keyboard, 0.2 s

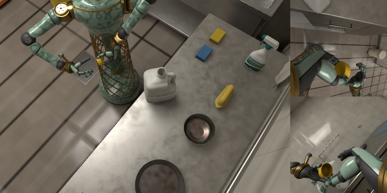R -306 1106 621, 92 -26 30, 26 -17 -95, 72, tips 13 -3 105, 17 81 106, 3 81 105. L -242 1087 639, -92 26 -29, -30 -95 9, 40, tips 12 -14 104, 17 -66 105, 3 -65 106. Camera 2188, -1 93 37, 100 1 0

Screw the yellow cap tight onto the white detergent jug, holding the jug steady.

R> r14 x1 L> r14 x15
